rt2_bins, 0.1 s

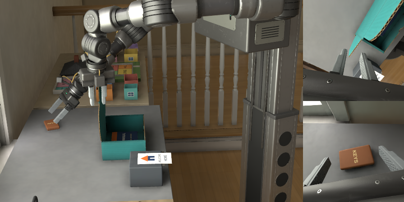R 644 -481 50, 73 -5 -68, -7 -100 0, 110. L 577 -57 249, -1 -14 -99, -100 8 0, 30. Base. Camera 1052 1465 863, -38 -85 -36, -91 42 -3

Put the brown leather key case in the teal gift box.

0 131 127 122 128 128 128 0 128 128 128 128 128 128 186 128 128 128
